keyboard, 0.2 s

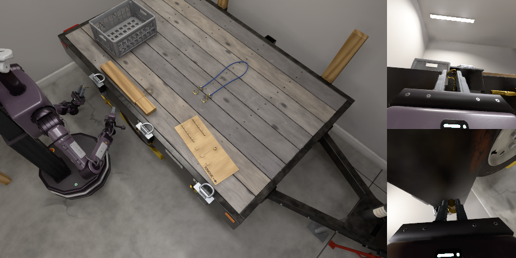R -503 1583 1014, -5 23 97, -29 93 -24, 18. L -748 1564 1189, 49 -74 45, 68 0 -74, 23. Base. Camera 2246, 3 88 48, 100 -4 0

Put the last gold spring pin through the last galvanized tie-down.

R> d6 f11 w14 x18 L> d13 f4 w9 x23
